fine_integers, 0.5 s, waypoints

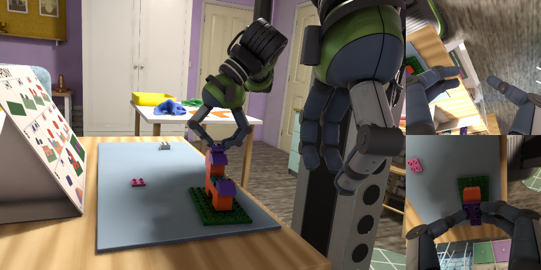R 376 118 127, 3 -1 -100, -99 12 -3, 21, tips 0 -19 129, 12 19 131, -12 19 131. L 416 471 191, 1 1 -100, 43 90 1, 43, tips 0 31 129, 12 -30 131, -12 -30 130. Base. Camera 617 661 278, -35 -91 -21, -94 34 7
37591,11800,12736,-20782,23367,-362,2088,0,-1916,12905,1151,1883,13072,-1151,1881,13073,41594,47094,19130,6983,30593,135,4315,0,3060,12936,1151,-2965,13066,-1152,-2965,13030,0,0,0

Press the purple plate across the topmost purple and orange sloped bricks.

37478,11751,11649,-20783,23358,-389,579,0,-1406,12681,1151,1478,12919,-1151,1475,12923,41602,47085,19110,6982,30595,133,4320,0,3067,12930,1152,-2976,13058,-1152,-2979,13024,-11,-10,2
